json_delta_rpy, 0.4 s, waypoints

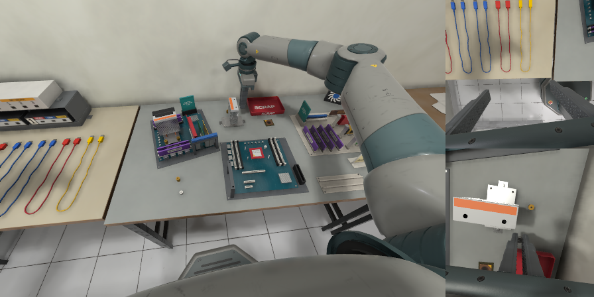R 758 -239 58, 1 0 -100, 100 -10 1, 10. L 426 492 306, 0 0 -100, 3 -100 0, 128. Base. Head -12 52. Camera 129 -13 560, 60 -12 -79, -20 -98 0

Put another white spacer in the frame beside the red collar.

{"right": {"position": {"x": -168.3, "y": 35.1, "z": 4.4}, "rotation": {"roll": 0.2, "pitch": 0.5, "yaw": 0.0}, "grip": 0.00}, "left": {"position": {"x": 0.1, "y": -0.1, "z": -0.2}}}
